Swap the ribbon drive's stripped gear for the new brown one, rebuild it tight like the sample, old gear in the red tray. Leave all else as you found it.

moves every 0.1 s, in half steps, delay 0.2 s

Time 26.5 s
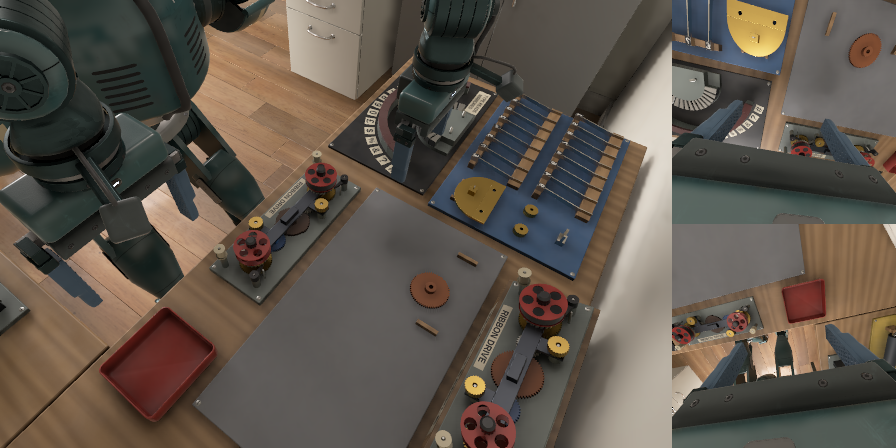C554 R459591307500600500444500417110e389548280 L537611364500600500442500418110e536568439

hold
hold
hold
hold
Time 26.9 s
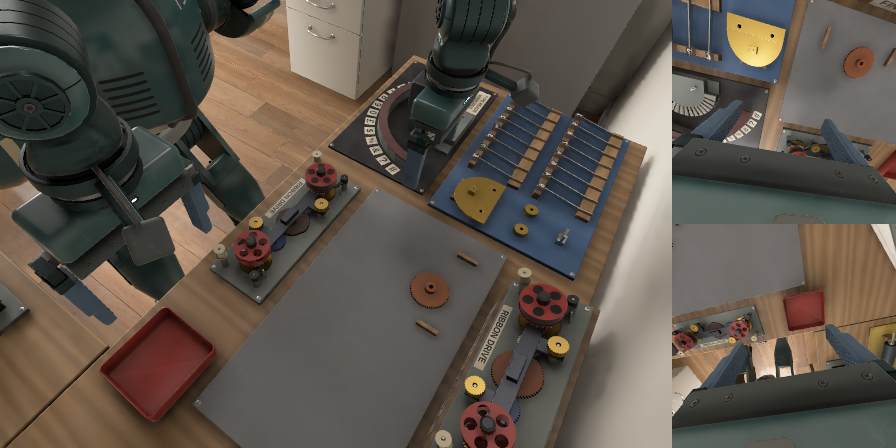C554 R462591304500600500444500417110e393548274 L539611362500600500443500418110e538568436

hold
R506516517500500500460 L478504503500500500460
R515534535500500500460 L454510507500500500460
R523550552500500500460 L431516511500500500460
R529558561500502500460 L417518512500500500460
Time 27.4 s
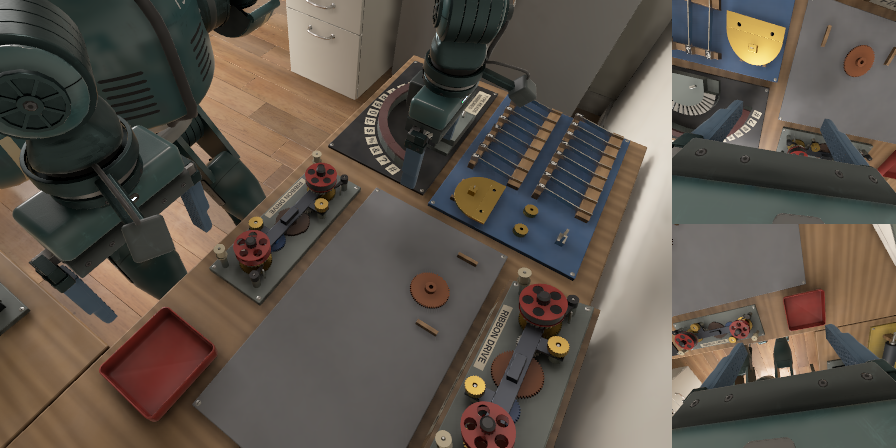C554 R463592305500600500444501417110e394548274 L537611362500600500443500418105e538568436

R530564565500502500460e564488511 L408520512500500500460
R531566567500500500460e570488516 L406520513500500502460
R531564567500500500460e574494517 L408520512500500502460
R528562563500500500461e575500519 L415518513500500500466
